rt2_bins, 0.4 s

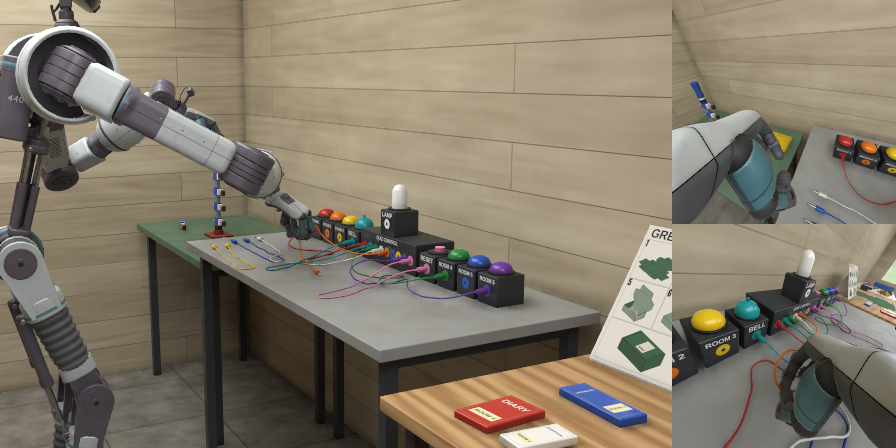R 731 -1 44, 22 14 -96, 40 -92 -4, 0, tips 25 49 133, 30 63 135, 9 56 78. L 586 343 303, 31 -35 -89, -76 -64 -1, 10, tips 25 -37 133, 26 -80 135, 9 -55 93. Base. Camera -360 -2345 553, 45 87 -17, 89 -46 -1

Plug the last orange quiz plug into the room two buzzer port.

0 127 128 117 128 128 128 254 127 123 130 126 137 131 128 127 135 128 128 128 128 128 128 234 128 128 128 128 128 128 128 128 128 128 128 128
